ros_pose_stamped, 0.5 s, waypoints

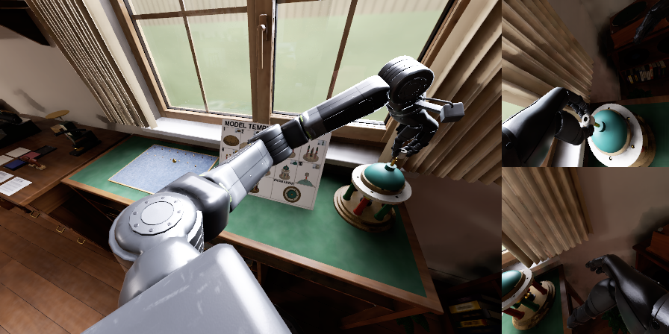R 628 -198 198, 1 80 -60, 100 -4 -4, 96, tips 15 -12 123, 21 106 124, 4 106 125, -13 107 122, -28 104 102. L 624 125 274, 3 0 -100, -90 44 -3, 16, tips 15 -31 124, 24 -62 125, 6 -62 125, -10 -43 56, -22 -42 51. Base. Head 54 41. Camera 74 67 584, 41 61 -68, 80 -59 -5
right_pose: {position: {x: 0.6282, y: -0.1979, z: 0.1981}, orientation: {x: -0.651, y: -0.612, z: -0.310, w: 0.324}}
right_gripper: {position: 0.0960}
right_thumb: {thumb_x: 0.0150, thumb_y: -0.0120, thumb_z: 0.1231}
right_index: {index_x: 0.0211, index_y: 0.1057, index_z: 0.1242}
right_middle: {middle_x: 0.0040, middle_y: 0.1062, middle_z: 0.1253}
right_ring: {ring_x: -0.0125, ring_y: 0.1067, ring_z: 0.1216}
right_little: {little_x: -0.0281, little_y: 0.1044, little_z: 0.1022}
left_pose: {position: {x: 0.6239, y: 0.1249, z: 0.2737}, orientation: {x: -0.527, y: 0.850, z: -0.008, w: 0.012}}
left_gripper: {position: 0.0164}
left_thumb: {thumb_x: 0.0146, thumb_y: -0.0306, thumb_z: 0.1240}
left_index: {index_x: 0.0240, index_y: -0.0620, index_z: 0.1255}
left_middle: {middle_x: 0.0061, middle_y: -0.0618, middle_z: 0.1248}
left_ring: {ring_x: -0.0100, ring_y: -0.0427, ring_z: 0.0559}
left_little: {little_x: -0.0217, little_y: -0.0417, little_z: 0.0511}
base: {forward: 0.0000, left: 0.0000, turn_left: 0.000}
head: {pan: 0.938, tilt: 0.714}

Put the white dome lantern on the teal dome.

right_pose: {position: {x: 0.6284, y: -0.1979, z: 0.1979}, orientation: {x: -0.651, y: -0.613, z: -0.310, w: 0.324}}
left_pose: {position: {x: 0.6225, y: 0.1273, z: 0.2736}, orientation: {x: -0.527, y: 0.850, z: -0.007, w: 0.012}}
left_gripper: {position: 0.0021}
left_thumb: {thumb_x: 0.0159, thumb_y: -0.0445, thumb_z: 0.1200}
left_index: {index_x: 0.0227, index_y: -0.0544, index_z: 0.1232}
left_middle: {middle_x: 0.0058, middle_y: -0.0549, middle_z: 0.1221}
left_ring: {ring_x: -0.0101, ring_y: -0.0429, ring_z: 0.0555}
left_little: {little_x: -0.0213, little_y: -0.0417, little_z: 0.0512}
base: {forward: -0.0003, left: 0.0004, turn_left: 0.000}
head: {pan: 0.935, tilt: 0.713}
